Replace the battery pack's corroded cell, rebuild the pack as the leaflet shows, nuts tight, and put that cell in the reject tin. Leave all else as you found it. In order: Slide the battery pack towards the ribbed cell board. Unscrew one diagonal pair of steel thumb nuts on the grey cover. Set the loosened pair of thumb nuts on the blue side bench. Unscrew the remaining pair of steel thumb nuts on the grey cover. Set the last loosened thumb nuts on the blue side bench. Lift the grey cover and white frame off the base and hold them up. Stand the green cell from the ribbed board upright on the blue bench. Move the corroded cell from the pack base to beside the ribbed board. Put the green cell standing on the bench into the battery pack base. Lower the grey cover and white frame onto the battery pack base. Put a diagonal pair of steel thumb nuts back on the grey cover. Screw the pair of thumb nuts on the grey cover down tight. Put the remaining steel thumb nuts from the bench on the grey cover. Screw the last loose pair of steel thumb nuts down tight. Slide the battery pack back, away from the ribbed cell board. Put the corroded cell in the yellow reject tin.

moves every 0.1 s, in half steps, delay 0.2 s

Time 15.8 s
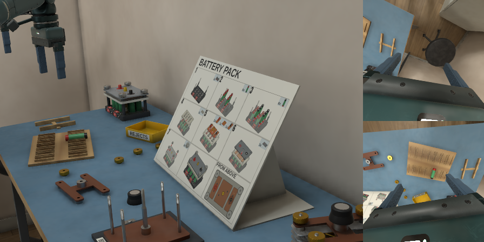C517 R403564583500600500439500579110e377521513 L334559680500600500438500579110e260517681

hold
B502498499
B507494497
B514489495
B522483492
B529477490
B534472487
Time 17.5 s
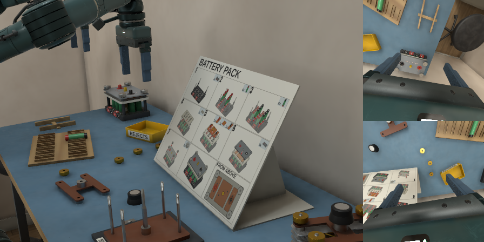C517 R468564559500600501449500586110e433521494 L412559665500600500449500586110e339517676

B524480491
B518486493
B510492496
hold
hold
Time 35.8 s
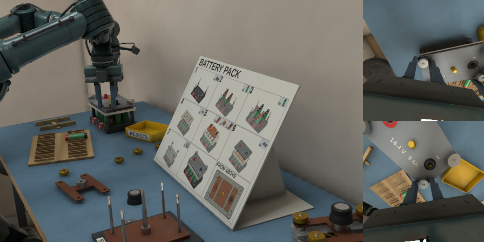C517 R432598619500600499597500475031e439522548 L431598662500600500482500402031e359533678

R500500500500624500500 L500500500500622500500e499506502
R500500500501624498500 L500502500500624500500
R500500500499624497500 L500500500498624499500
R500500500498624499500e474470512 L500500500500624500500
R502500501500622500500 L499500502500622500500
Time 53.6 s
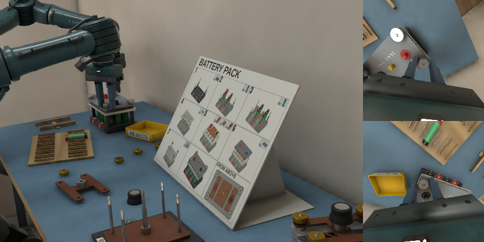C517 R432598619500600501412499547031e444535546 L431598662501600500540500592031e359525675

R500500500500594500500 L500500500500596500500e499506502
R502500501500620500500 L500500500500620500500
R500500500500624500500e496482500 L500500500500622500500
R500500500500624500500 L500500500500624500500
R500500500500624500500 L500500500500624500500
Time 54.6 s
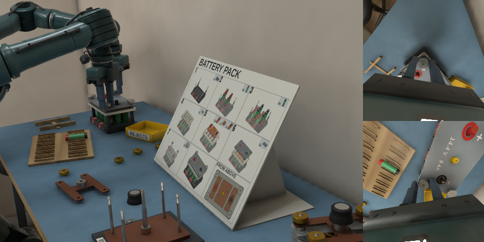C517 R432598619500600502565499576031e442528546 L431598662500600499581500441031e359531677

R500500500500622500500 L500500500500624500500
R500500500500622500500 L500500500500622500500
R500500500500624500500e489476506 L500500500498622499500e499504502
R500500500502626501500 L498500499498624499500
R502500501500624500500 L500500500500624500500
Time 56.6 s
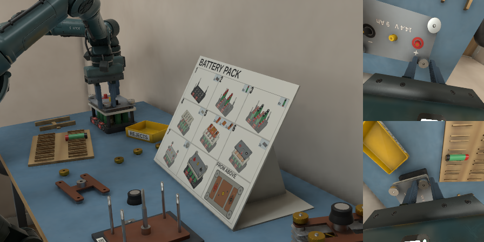C517 R432598619500600501409501458031e429510552 L431598662500600500451500587031e358538679

R500500500
hold
R500500500500492500500 L500500500500492500500
R500500500500450500500 L500500500500450500500
R500500500500404500500 L500500500500404500500e501490498
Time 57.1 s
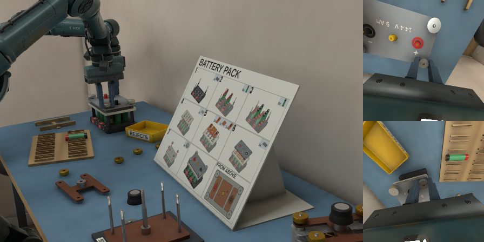C517 R432598619500600501410501456022e430510552 L431598662500600500450500586024e358538679

R500500500500380500500 L500500500500380500500
R500500500500376500500 L500500500500376500500
R500500500500376500500 L500500500500376500500
R500500500500376500500 L500500500500376500500
R500500500500376500500e513520495 L500500500500376500500e501488498
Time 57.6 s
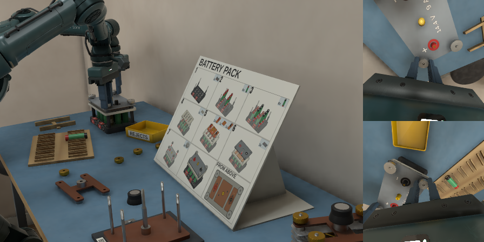C517 R432598619500600501477501403022e434515550 L431598662500600500401500516024e359536679

R500500500500374500500 L500500500500374500500
R500500500500374500500 L500500500501374498500
R500500500500378500500 L500502500500378500500
R500500500500376500500 L500502500500376500500
R500502500500376500500 L500502500500376500500e502486496
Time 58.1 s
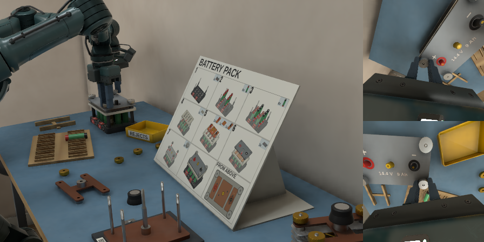C517 R432598619500600501584500446022e440522548 L431598662500600500452500412024e359534678

R500502500500376500500 L500502500500376500500
R500502500500376500500 L500502500500376500500
R500502500500376500500e506516496 L500502500500376500500
R500502500501376498500 L500502500502376501500
R500502500500376500500 L500502500500376500500
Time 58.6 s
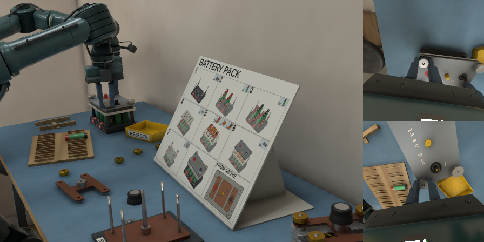C517 R432597619500600501590500543022e442527547 L431598662500600500549500413024e359532677

R500502500500376500500 L500502500500376500500e503486495
R500502500500376500500 L499502502500376500500
R500502500500376500500e504510497 L500502500500376500500
R500502500500374500500 L500502500500374500500
R500502500500374500500 L500502500500378500500
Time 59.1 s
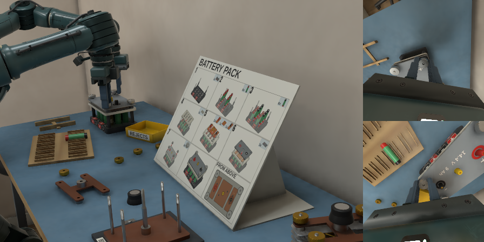C517 R432597619500600501491499600022e443532546 L431597662500600500599500516024e359528676

R500502500500376500500 L500502500500392500500
R500502500500380500500 L500502500500410500500
R500502500500394500500 L500502500500432500500
R499502502500412500500 L500502500500454500500
R499502502500432500500 L500502500500476500500
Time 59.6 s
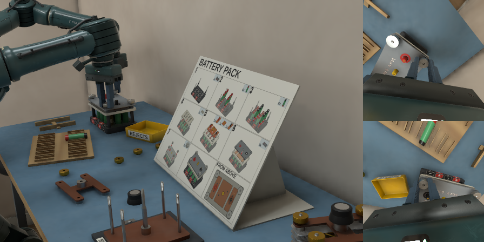C517 R432597619500600501408500540022e444536546 L431597662500600500549499587024e359526675

R500500500500454500500
R500498500500476500500 L500498500
R500494500 L500494500
R499490502 L500490500
R499490502 L500490500
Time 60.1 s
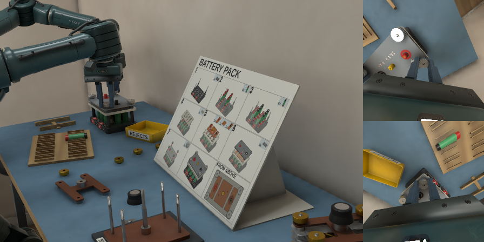C517 R432597619500600501400500504022e445537546 L431597662500600500540500592024e359525675

hold
R500498500
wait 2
R500490500500506500500e498488499 L502488501500506500500
R501478498500516500500e497478496 L499478502500516500500
R504474486500546500500 L488472507500546500500
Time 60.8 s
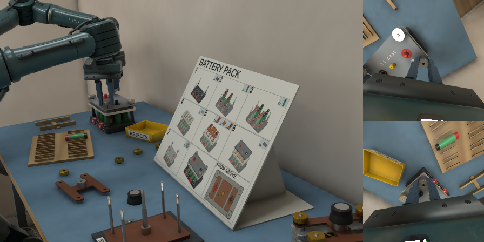C517 R432596619500600501400500505022e444535546 L431596662500600500540500592024e359525675

R507478470500578500500 L474478519499578502500e472494513
R513486453500602500500 L460486530499600502500
R516494441499612502500 L447496537500610500500
R518500438497614501500 L442500539500612500500
R516502437497616501500 L441502541500614500500
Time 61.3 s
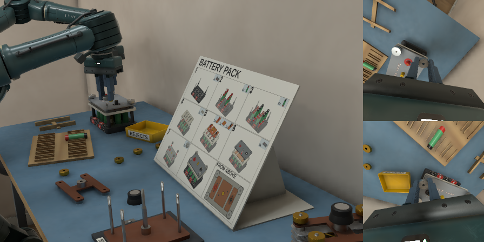C517 R434591612500600501421500561022e447530537 L425591667500600500585500553024e350525680

R515512445498614499500e509482447 L450508536499614502500
R511524457500614500500 L458520529499616502500
R507542475498616499500 L473538520500616500500e474522512
R502556490498614499500 L486554511500612500500e488522507
R501566498500616500500 L496566505500614500500e502528505
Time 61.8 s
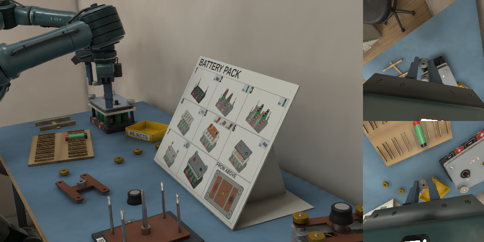C517 R437594598500600500512500599022e449527526 L412593676499600500589501454024e338530685

R500566500501614498500 L500568500500612500500e505530504
R500564500501610498500 L501566498498610499500e507530503
R500560500500604500500 L501564498499604497500e503528504
R500548500500584500500 L500550500501582498500e504520502
R500536500500562500500 L500538500500560500500
